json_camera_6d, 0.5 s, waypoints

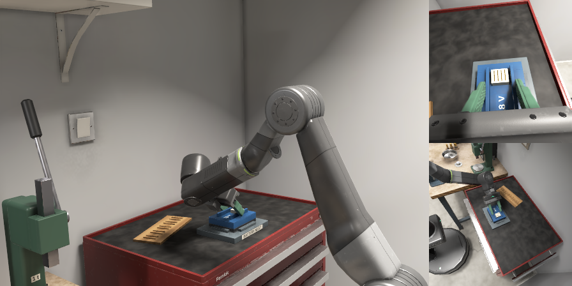R 53 201 1366, 47 57 68, 79 8 -61, 51. Base. Camera 492, -3 -99 -17
{"arm": {"position": [0.053, 0.201, 1.366], "rotation": [0.404, -0.818, 0.410, 0.788, 0.083, -0.610], "gripper": 0.051}, "base": [0.000, 0.000, 0.000]}

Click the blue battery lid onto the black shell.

{"arm": {"position": [0.052, 0.196, 1.363], "rotation": [0.406, -0.815, 0.413, 0.788, 0.083, -0.611], "gripper": 0.067}, "base": [0.000, 0.000, 0.000]}
